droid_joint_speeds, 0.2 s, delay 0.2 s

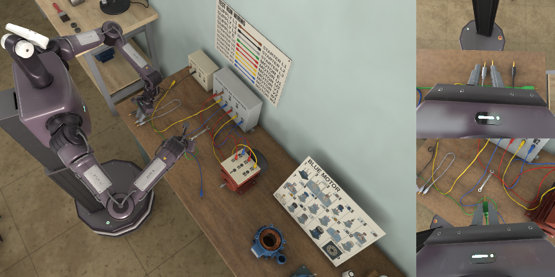R joints 38 66 -45 108 -59 -7 66, 511 -217 204, 35 44 -83, 78 -62 0, 11. L joints 77 24 -113 85 -70 19 -20, 339 98 66, -51 -9 -86, -18 98 0, 23. Torso joints 834. Base. Camera 332 -917 1520, 18 45 -87, 92 -38 0

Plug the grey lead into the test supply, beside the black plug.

[0.01, -0.02, 0.00, 0.01, -0.01, -0.02, 0.01, 1.00, 0.00, 0.01, -0.01, -0.01, 0.00, 0.00, -0.01, 0.79, 0.000, 0.000, 0.000, 0.00]
